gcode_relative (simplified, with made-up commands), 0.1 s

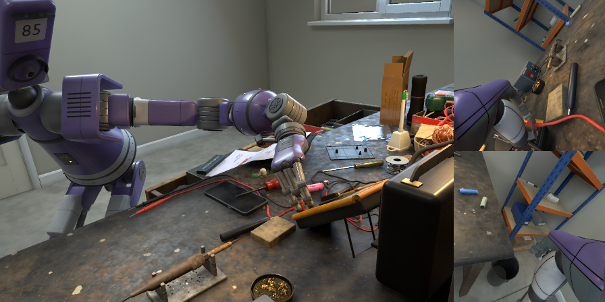R 521 16 104, 0 0 -100, 100 0 0, 96, tips 15 -12 123, 21 106 124, 4 106 125, -13 107 122. L 393 725 49, 43 31 -85, -90 24 -37, 0, tips 15 -34 124, 17 -52 125, 7 -43 68, -13 -72 122. Camera 1017 722 421, -91 -19 -37, -16 98 -9

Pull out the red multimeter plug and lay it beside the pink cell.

T2 G91 G1 X0.6 Y0.4 Z-0.6 A-2.1 B0.4 C-0.9 S0.0
